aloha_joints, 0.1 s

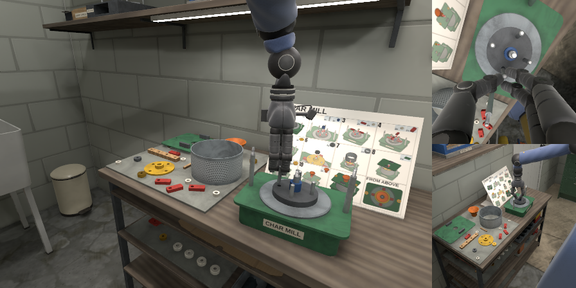R joints 111 40 -129 84 -70 16 -88, 862 -422 154, -2 -6 -100, -77 -63 6, 0, tips 0 -11 175, 15 12 178, -15 4 175. Torso joints 735. Base. Camera 351 -758 433, 61 71 -35, 76 -65 1
[1.942, 0.695, -2.255, 1.469, -1.220, 0.283, -1.535, 0.00, 0.000, -0.011, 0.175, 0.015, 0.012, 0.178, -0.015, 0.004, 0.175, 0.735, 0.000, 0.000, 0.000]

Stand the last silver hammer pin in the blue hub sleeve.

[1.940, 0.679, -2.262, 1.462, -1.232, 0.276, -1.531, 0.00, 0.000, -0.005, 0.173, 0.015, 0.002, 0.174, -0.015, 0.003, 0.175, 0.735, 0.000, 0.000, 0.000]
